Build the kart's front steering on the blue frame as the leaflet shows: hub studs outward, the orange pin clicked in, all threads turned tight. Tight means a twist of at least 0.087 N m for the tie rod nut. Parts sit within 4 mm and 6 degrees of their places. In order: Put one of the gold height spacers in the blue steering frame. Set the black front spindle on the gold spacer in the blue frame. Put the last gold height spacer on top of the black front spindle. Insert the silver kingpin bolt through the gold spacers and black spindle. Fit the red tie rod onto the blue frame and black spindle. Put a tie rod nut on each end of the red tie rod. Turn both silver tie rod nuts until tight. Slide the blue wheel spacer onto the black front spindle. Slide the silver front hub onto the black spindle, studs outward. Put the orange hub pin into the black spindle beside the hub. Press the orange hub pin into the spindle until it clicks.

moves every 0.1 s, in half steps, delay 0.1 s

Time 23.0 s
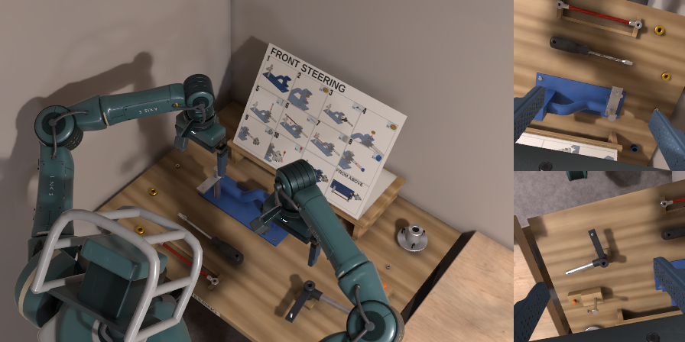C549 R523805458500600501422500563110e555768392 L474813522500600500422500563110e402770505

hold
B502498500
B509492502
B517483504
B524476505
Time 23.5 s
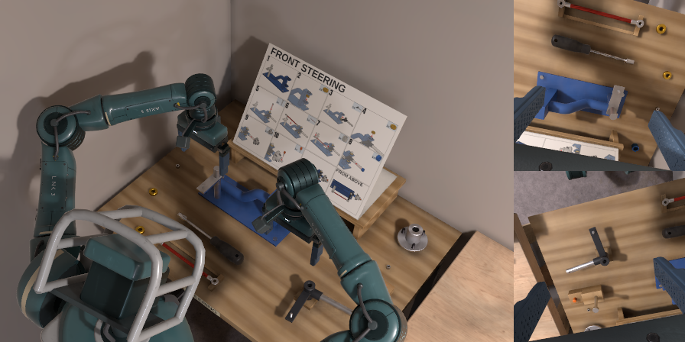C549 R525804458501600501422500563110e557768392 L477813522500600500422501563110e403770505

B529471505
B531469506
B531470506
B528473506
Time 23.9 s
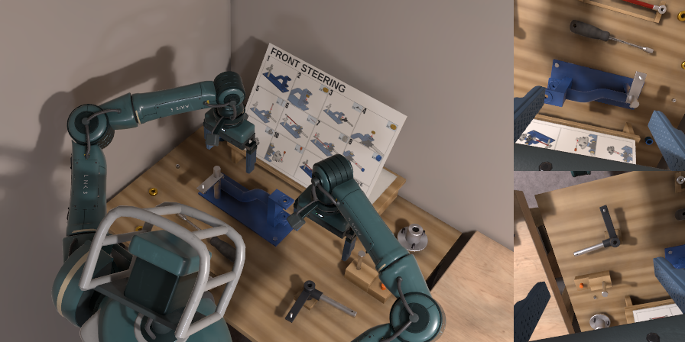C549 R542805462500600501421500561110e574768396 L493814525500600500421500562110e418770506

B522478504
B515485503
hold
hold
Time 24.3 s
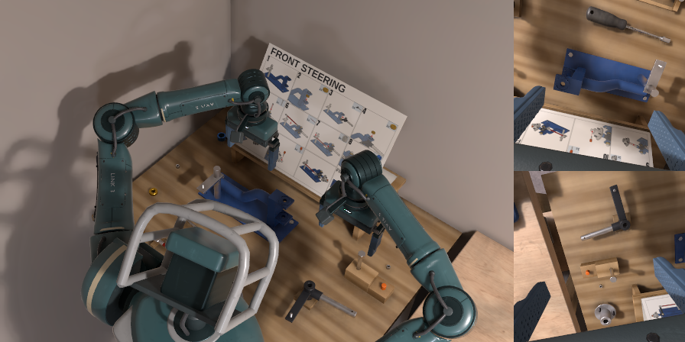C549 R554805464500600501420499560110e587768400 L504814527500600500420500561110e431770508

hold
hold
hold
hold
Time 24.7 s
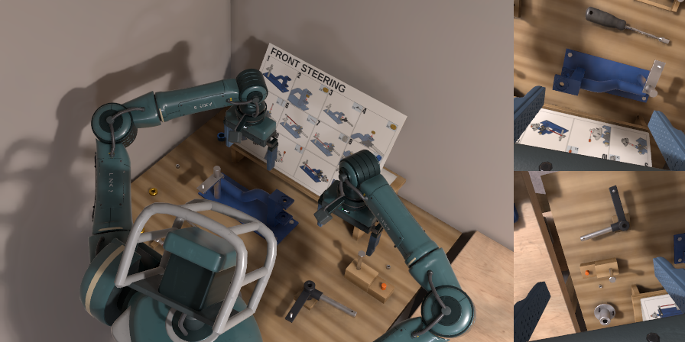C549 R553805464500600501420500561110e587768400 L502813527500600500420500561110e430770508

hold
L463516485502468490460
L427532467505436479460
L405538458502420472460
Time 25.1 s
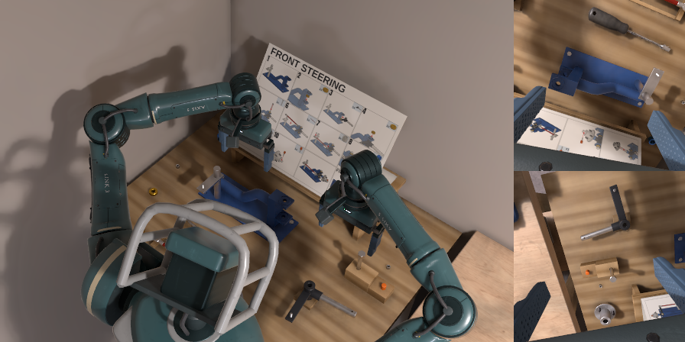C549 R554805464500600501420499561110e587768400 L498816525504600501412503547104e426771508

L401540454498414470460e348560465
L401544454493412468460e353584453
L401544454489414465460
L402542455485416465500
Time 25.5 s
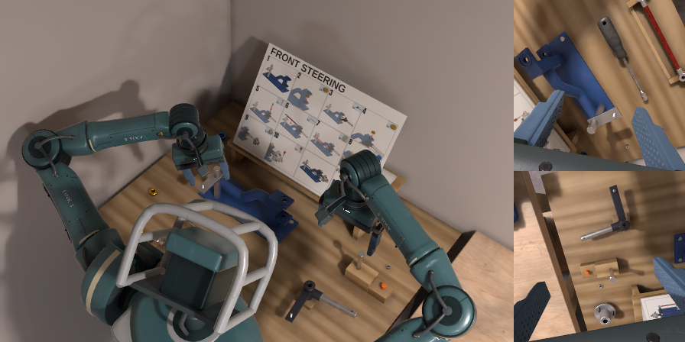C549 R553805464500600501420499560110e588768400 L476825516525596509404526486068e393784501

L403544459480418465500
L407554471476422465500e417656385
L410564485472422462500e430628352
L414576507470424463500e447592336
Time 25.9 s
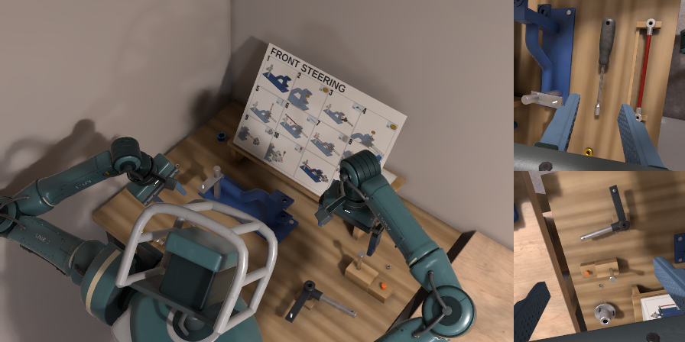C549 R553805464500600501420500561110e588768400 L456835508544589515440542432041e371817481

L425586524467426461500e472576346
L437596539461428459500e492564372
L445598546458430456500e508552404
L452594547458436456500e507526434
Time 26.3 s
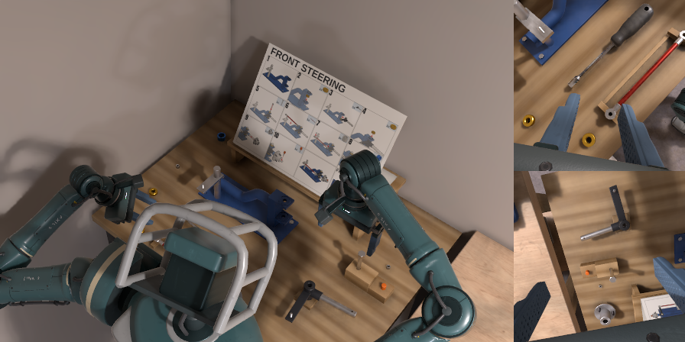C549 R553805464500600501420500561110e588768400 L441854514560577522498528404041e364835449

L454590543459444458500e495492460
L464582531473462473500e486464485
L479568520488484490500e487470502
L491540509e495486507
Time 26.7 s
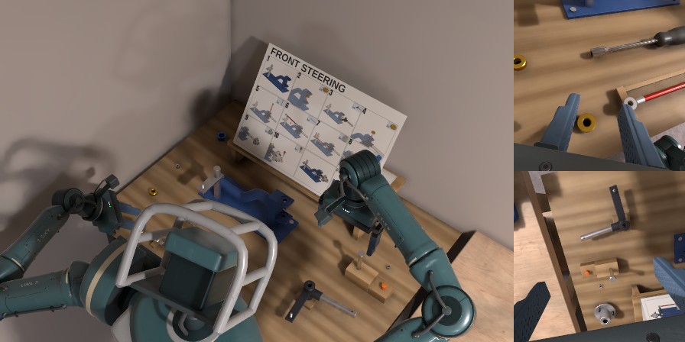C549 R553805464500600501420500561110e588768400 L433873523569567526536500407041e363835439

L496516502
hold
L500500500
hold
L502510504
